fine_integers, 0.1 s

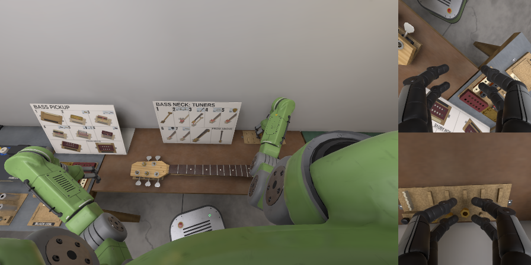R 438 -517 48, 2 -1 -100, 31 95 0, 24, tips 18 -20 146, 18 20 147, -18 20 147, -18 -20 147. L 386 410 135, 0 0 -100, -39 92 0, 55, tips 19 36 147, 18 -36 147, -18 -36 147, -18 35 147. Base. Head -16 57. Camera 100 -20 789, 52 -15 -84, -28 -96 0
43828,-51704,4828,4935,30800,-57,2378,1817,-2005,14646,1842,1973,14661,-1842,1980,14663,-1842,-1983,14666,38563,41020,13485,6259,-30767,51,5533,1852,3570,14699,1842,-3563,14675,-1842,-3584,14681,-1842,3531,14689,0,0,0,-2794,9951

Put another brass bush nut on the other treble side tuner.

43898,-51842,3943,3723,30979,-39,2414,1818,-2011,14645,1842,2003,14670,-1842,2012,14671,-1842,-2026,14667,38567,41013,13487,6259,-30767,56,5515,1852,3570,14703,1842,-3524,14632,-1842,-3575,14687,-1842,3521,14695,8,1,1,-2792,9949
